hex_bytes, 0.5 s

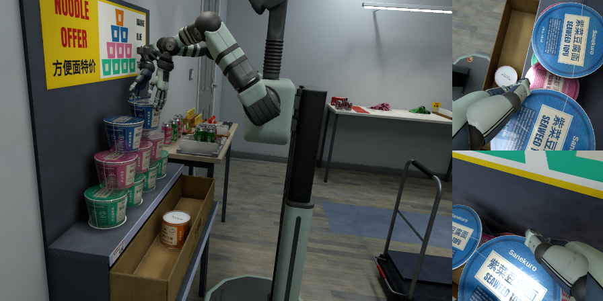R -312 187 1334, 50 54 -68, -71 70 3, 26, tips 50 79 70, 28 111 91, 5 123 93, -18 115 90. L -294 178 1297, -71 61 35, -44 -77 45, 26, tips 50 -78 70, 27 -115 87, 4 -118 96, -18 -109 93. Base. Camera 773, 2 29 96, 100 -7 0

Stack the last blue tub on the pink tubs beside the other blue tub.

7609E48A0800800800AF68267E780D80883E7C780080E7F97FB81C7E58006CE9BF7F380F7F0AFA800800800800800800800800800800800800800800800
